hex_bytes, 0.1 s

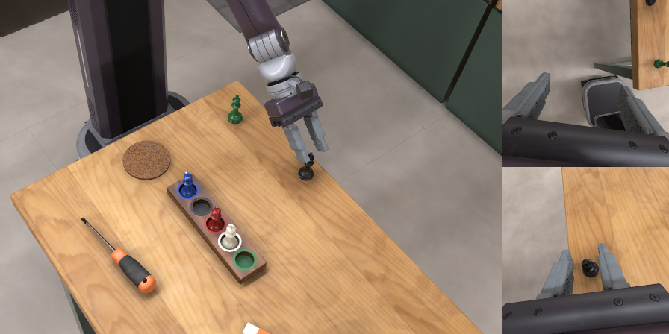R 191 1000 761, 44 70 -57, -80 1 -60, 36. L 288 860 1075, 0 95 -31, -94 -11 -34, 94. Camera 1084, 6 81 58, 100 -7 0

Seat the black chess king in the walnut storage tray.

800800800800800800FFB800800800800800800000
